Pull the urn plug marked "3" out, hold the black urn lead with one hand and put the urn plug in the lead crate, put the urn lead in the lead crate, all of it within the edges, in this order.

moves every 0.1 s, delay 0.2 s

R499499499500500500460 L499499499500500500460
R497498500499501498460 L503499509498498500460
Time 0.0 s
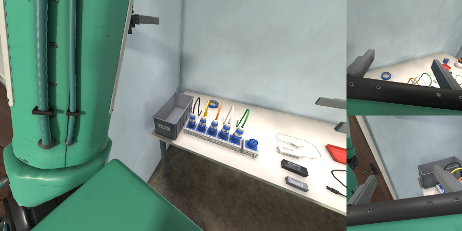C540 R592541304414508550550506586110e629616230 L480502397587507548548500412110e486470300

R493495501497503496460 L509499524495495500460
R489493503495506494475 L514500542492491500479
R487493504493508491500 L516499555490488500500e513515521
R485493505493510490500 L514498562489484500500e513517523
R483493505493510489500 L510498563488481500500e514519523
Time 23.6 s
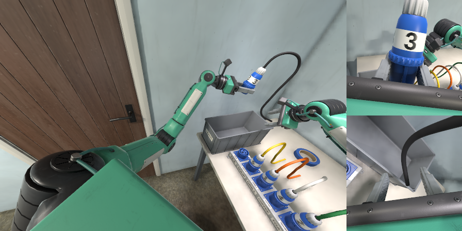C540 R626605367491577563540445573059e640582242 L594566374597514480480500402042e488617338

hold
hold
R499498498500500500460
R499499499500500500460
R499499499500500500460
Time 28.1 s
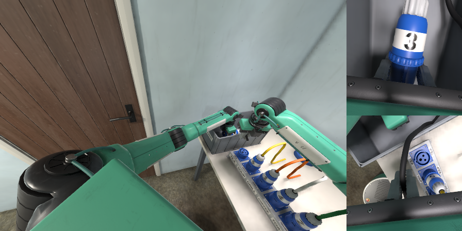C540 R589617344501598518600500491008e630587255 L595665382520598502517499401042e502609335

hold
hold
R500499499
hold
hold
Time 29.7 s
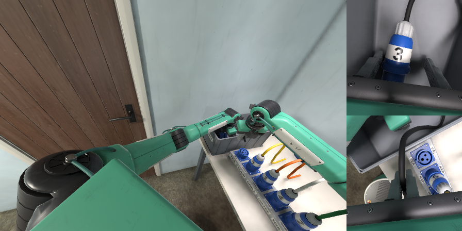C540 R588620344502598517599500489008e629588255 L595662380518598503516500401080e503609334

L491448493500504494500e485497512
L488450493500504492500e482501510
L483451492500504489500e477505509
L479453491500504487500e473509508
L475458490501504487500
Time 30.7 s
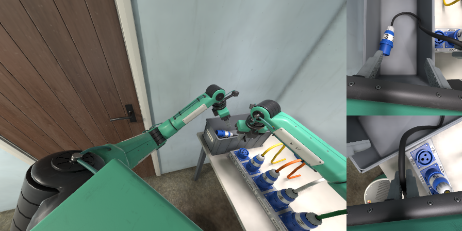C540 R588620345502598517599500489008e630588256 L576616371552585502503501400080e476618343

R485503543493516502500 L451504486499501490500e447523485
R485504544494517502500 L451504485500501491500
R486504543494517501500 L451503483500502491500
R488502539494516501500 L455502484500502491500
R492501523497510501500 L472501490
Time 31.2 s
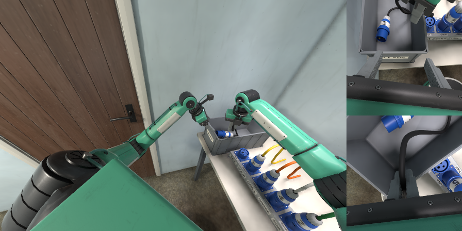C540 R581622367501600503592501460008e609582277 L548616362569573500500500400080e444633333

R498500507 L491500495
L502500497
hold
hold
L498499499500500499500
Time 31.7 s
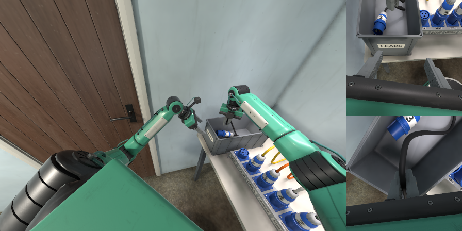C540 R579623373500600500588500452008e601579283 L541617360572570500499500400080e436635329

hold
R499498498
hold
hold
hold
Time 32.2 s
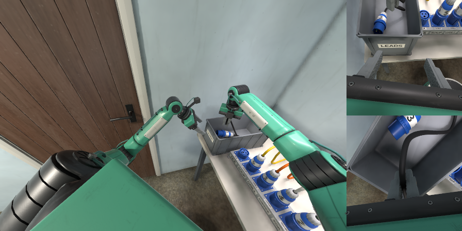C540 R579622373500600500588500452008e601579283 L541617360572569500499500400080e436635328

hold
R500521498
R500544498
R500554497
R500552498
R500551497
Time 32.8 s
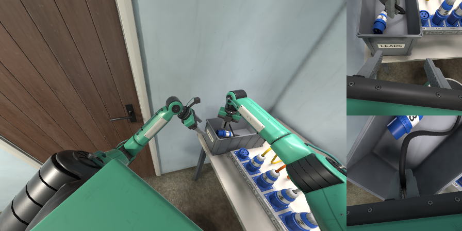C540 R579632373500600500588500453008e600583282 L541617360572569500499500400080e436635328

R500548497
R500543497
R500535498500500499540
R501520498500500499540
R501505498500500500540
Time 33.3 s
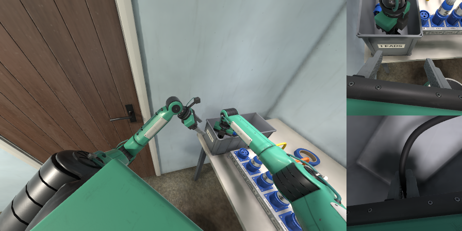C540 R578661373500600500588500453008e593595281 L541617360572569500499500400080e436635328

R500499498501500501521
hold
hold
hold
hold
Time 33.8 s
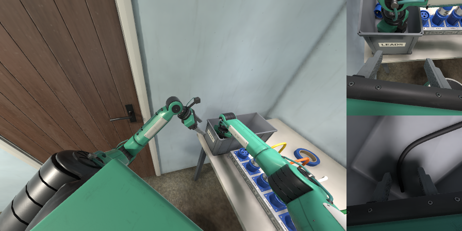C540 R578664373500600500588500453050e593596281 L541617360572569500499500400080e436635328

hold
R501498498
R502498498
R502499498
hold
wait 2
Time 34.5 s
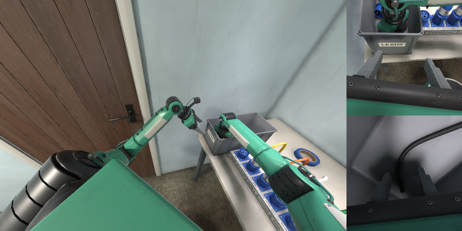C540 R579664373500600500588500453050e593596281 L541617360572569500499500400080e436635328

R500478498
R500457498e510487501
R501449499e509483503
R500450499e507481504
R500450499
R500451498500501499500
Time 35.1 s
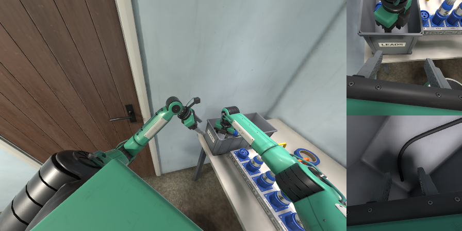C540 R579648373500600501588500453050e598590281 L541617360572569500499500400080e436635328

R502453497502501498500
R504457496504501497500
R507460494508503496500
R509464493511504494500
R511467491512504492500
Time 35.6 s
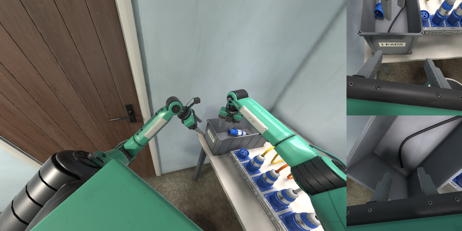C540 R580623372504600505587499451050e606580279 L541617360572569500499500400080e436635328

R511468491513504491500e520495487
R511467491514504491500
R511467491513504492500
R511467491513504492500
R511469491513504492500
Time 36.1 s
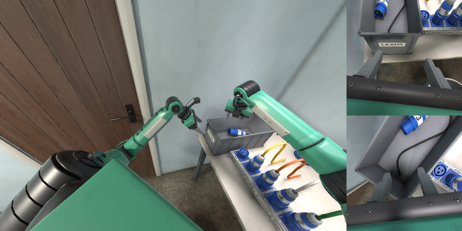C540 R585607368518595526583499445050e616577273 L541617360572569500499500400080e436635328

R507481493508502495500
R502494497
hold
hold
R500499498
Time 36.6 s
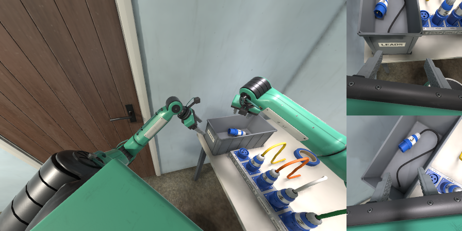C540 R589595365529587540581500441050e622574269 L541617360572569500499500400080e436635329

hold
hold
hold
R500499498
hold
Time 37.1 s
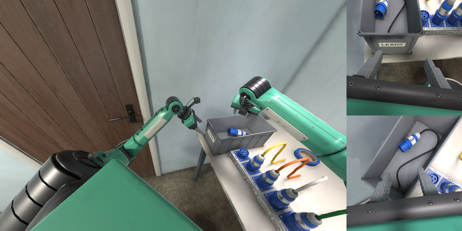C540 R589595365529587540581500441050e622574269 L541617360572569500499500400080e436635328

hold
hold
hold
hold
hold
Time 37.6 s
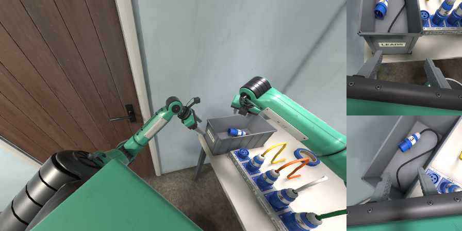C540 R589595365529587540581500441050e623574269 L541617360572569500499500400080e436635328

hold
hold
hold
hold
hold
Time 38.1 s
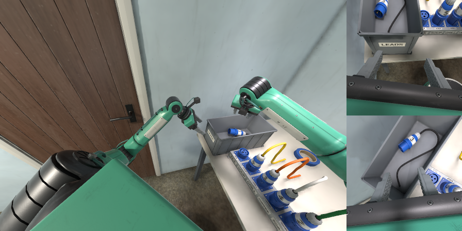C540 R589595365529587540581500441050e623574269 L541617360572569500499500400080e436635328

done
